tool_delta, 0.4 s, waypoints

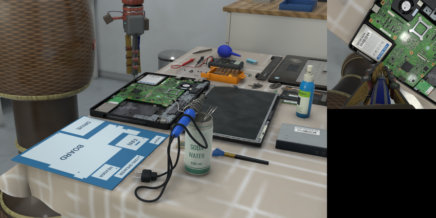R -93 394 1276, 0 100 0, 26 0 -97, 11. Base. Camera 457, 0 39 92, 100 -1 0

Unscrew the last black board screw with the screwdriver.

R499501500500500599491 B500500500
